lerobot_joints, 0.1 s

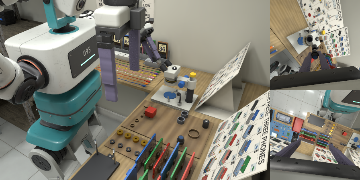R joints 157 35 -124 88 -39 104 -137, 383 -217 1256, 0 0 -100, 0 100 0, 128. L joints 97 131 -84 141 112 -59 -115, 312 362 1042, 60 -36 -71, 60 -39 70, 31. Torso joints 366. Base. Camera 551 -603 1503, -29 78 -55, 94 33 -2
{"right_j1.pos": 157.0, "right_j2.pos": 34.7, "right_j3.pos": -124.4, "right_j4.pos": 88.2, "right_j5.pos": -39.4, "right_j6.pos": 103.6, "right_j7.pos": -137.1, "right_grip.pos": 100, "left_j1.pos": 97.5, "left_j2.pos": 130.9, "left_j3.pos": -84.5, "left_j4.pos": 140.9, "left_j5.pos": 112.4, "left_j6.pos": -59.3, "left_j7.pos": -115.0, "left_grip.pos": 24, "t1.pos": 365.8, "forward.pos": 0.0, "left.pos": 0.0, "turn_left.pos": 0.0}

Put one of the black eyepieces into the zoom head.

{"right_j1.pos": 157.1, "right_j2.pos": 34.7, "right_j3.pos": -124.4, "right_j4.pos": 88.3, "right_j5.pos": -39.4, "right_j6.pos": 103.5, "right_j7.pos": -137.1, "right_grip.pos": 100, "left_j1.pos": 97.0, "left_j2.pos": 130.2, "left_j3.pos": -85.2, "left_j4.pos": 140.9, "left_j5.pos": 111.4, "left_j6.pos": -58.3, "left_j7.pos": -114.6, "left_grip.pos": 14, "t1.pos": 365.8, "forward.pos": -0.2, "left.pos": 0.0, "turn_left.pos": 0.0}
